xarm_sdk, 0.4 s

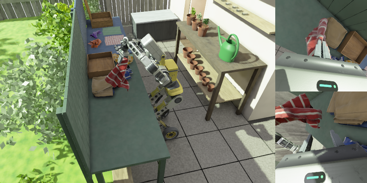R 388 -157 1040, 27 84 -48, 43 -55 -72, 60. L 443 108 1194, 40 0 -92, 33 -93 14, 3. Base. Camera 575 1535 2112, -14 -73 -66, -98 22 -3
right.set_servo_cartesian([387.8, -157.0, 1040.1, -123.8, -30.4, 0.8])
right.set_gripper_position(463)
left.set_servo_cartesian([443.0, 107.8, 1194.1, 171.1, -21.9, 22.8])
left.set_gripper_position(22)
base.move(0.0, 0.0, 0.0)

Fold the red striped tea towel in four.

right.set_servo_cartesian([394.1, -162.6, 1043.9, -124.6, -34.4, 1.2])
left.set_servo_cartesian([453.6, 97.8, 1209.5, 171.1, -23.5, 21.9])
left.set_gripper_position(40)
